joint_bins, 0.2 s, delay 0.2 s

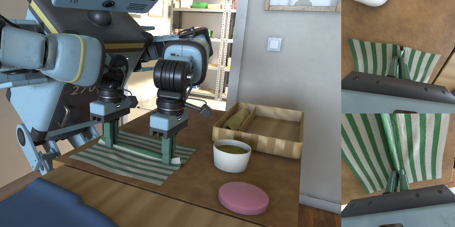R joints 138 38 -106 136 92 -77 86, 351 -134 813, 0 0 -100, 18 -98 0, 8. L joints 134 -8 -106 66 106 -79 82, 529 -102 813, 0 0 -100, 18 -98 0, 6. Torso joints 295. Base. Camera 929 -615 1129, -59 75 -29, 78 63 5

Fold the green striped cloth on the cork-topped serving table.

129 124 137 127 136 112 131 20 130 135 134 136 128 133 130 11 129 128 128 128
